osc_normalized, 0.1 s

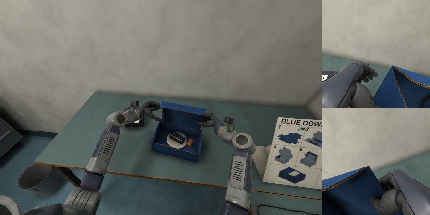R 600 -117 143, 29 85 -43, 95 -29 6, 2, tips 16 40 123, 21 57 125, 3 58 124, -13 60 121, -28 61 109. L 628 75 157, 19 -84 -50, -98 -17 -10, 80, tips 15 3 124, 21 -91 125, 4 -92 125, -13 -92 122, -28 -93 108. Base. Camera 116 10 646, 75 8 -66, 11 -99 0

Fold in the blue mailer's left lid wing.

[0.000, 0.000, 0.000, 0.000, 0.000, 0.000, 1.00, 0.000, 0.000, 0.000, 0.000, 0.000, 0.000, 0.000, 0.000, 0.000, 0.000, 0.000, 0.000, -0.003, -0.006, 0.003, -0.004, -0.050, -0.005, 0.013, 0.000, -0.094, -0.47, -0.002, -0.015, -0.001, 0.000, 0.000, 0.000, 0.000, 0.009, 0.000, 0.000, 0.010, 0.000, 0.000, 0.000, 0.000, 0.000, 0.000, 0.000]
